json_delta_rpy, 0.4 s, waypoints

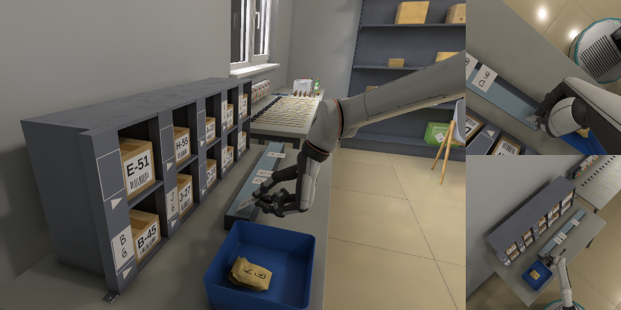R 638 -209 102, 86 20 -48, -46 -12 -88, 0, tips 21 56 177, 33 75 178, 9 77 177, -14 57 92, -30 56 83. Base. Camera 357 410 485, 48 -80 -36, -85 -52 1

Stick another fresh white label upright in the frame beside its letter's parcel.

{"arm": {"position": {"x": 34.5, "y": -16.9, "z": 70.0}, "rotation": {"roll": 1.8, "pitch": -10.4, "yaw": -0.8}, "thumb": {"thumb_x": 0.0, "thumb_y": 0.2, "thumb_z": -0.5}, "index": {"index_x": 0.5, "index_y": -1.2, "index_z": 0.4}, "middle": {"middle_x": 0.0, "middle_y": 0.0, "middle_z": -0.1}, "ring": {"ring_x": -0.1, "ring_y": 0.0, "ring_z": 0.2}, "little": {"little_x": 0.3, "little_y": 0.1, "little_z": -0.1}}, "base": {"forward": 0.1, "left": 0.0, "turn_left": 0.0}}
